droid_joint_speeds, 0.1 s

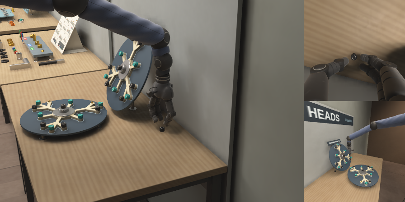R joints 79 63 -112 56 -60 14 12, 723 -832 56, 1 3 -100, 25 97 4, 30, tips 0 -27 177, 15 25 178, -15 26 178. Torso joints 899. Base. Camera -595 -1780 822, 73 56 -39, 60 -80 -2

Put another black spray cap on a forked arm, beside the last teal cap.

[-0.14, -0.07, 0.02, -0.11, 0.11, 0.04, 0.00, 0.80, 0.000, 0.000, 0.000, 0.000, 0.000, 0.000, 0.000, 0.000, 0.000, 0.000, 0.000, 0.000, 0.00]
